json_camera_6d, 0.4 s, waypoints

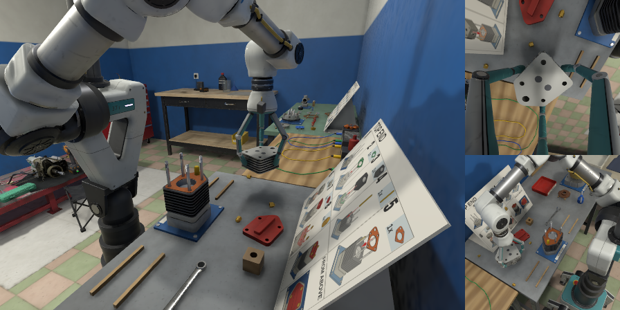R 86 12 716, 2 93 36, -79 -20 58, 91, tips 0 -48 198, 43 26 199, -49 28 199. Camera 392, -2 -93 -36
{"arm": {"position": [0.086, 0.012, 0.716], "rotation": [-0.609, 0.299, -0.735, -0.793, -0.202, 0.575], "gripper": 0.091, "thumb": [0.000, -0.048, 0.198], "index": [0.043, 0.026, 0.199], "middle": [-0.049, 0.028, 0.199]}}

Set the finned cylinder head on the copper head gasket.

{"arm": {"position": [-0.014, -0.070, 0.615], "rotation": [-0.365, 0.346, -0.864, -0.931, -0.111, 0.349], "gripper": 0.077, "thumb": [0.000, 0.002, 0.184], "index": [-0.023, -0.008, 0.172], "middle": [0.021, -0.012, 0.173]}}
